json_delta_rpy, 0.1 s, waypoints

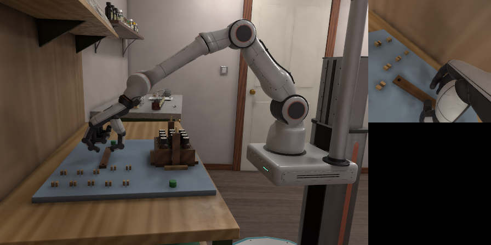R 787 19 41, 0 0 -100, 100 4 0, 18, tips 24 39 154, 24 95 157, 8 62 105, -14 57 94, -31 55 85. Base. Camera 626 1004 365, -13 -97 -21, -99 13 2

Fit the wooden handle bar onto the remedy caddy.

{"arm": {"position": {"x": -0.2, "y": -0.7, "z": -15.9}, "rotation": {"roll": -0.2, "pitch": 0.1, "yaw": 0.7}, "grip": 0.10, "thumb": {"thumb_x": 0.0, "thumb_y": 2.1, "thumb_z": 0.0}, "index": {"index_x": 0.0, "index_y": -4.2, "index_z": -0.3}, "middle": {"middle_x": -0.1, "middle_y": 0.1, "middle_z": 0.2}, "ring": {"ring_x": -0.1, "ring_y": 0.4, "ring_z": -0.7}, "little": {"little_x": 0.1, "little_y": 0.3, "little_z": -0.2}}, "base": {"forward": 0.3, "left": -0.2, "turn_left": 0.0}}
